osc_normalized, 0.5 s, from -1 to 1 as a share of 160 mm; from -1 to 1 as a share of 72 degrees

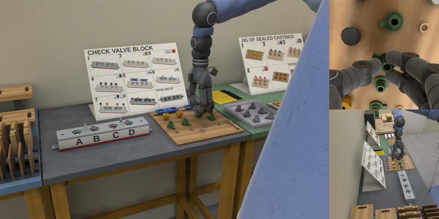R 607 -277 62, 0 -1 -100, -96 27 0, 4, tips 0 -15 176, 15 11 178, -15 13 178. Camera -52 579 520, 65 -65 -39, -71 -70 0

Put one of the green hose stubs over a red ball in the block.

[0.221, 0.482, 0.330, 0.003, -0.004, 0.063, 1.00, 0.000, 0.000, 0.000, 0.000, 0.000, 0.000, 0.000, 0.000, 0.000]
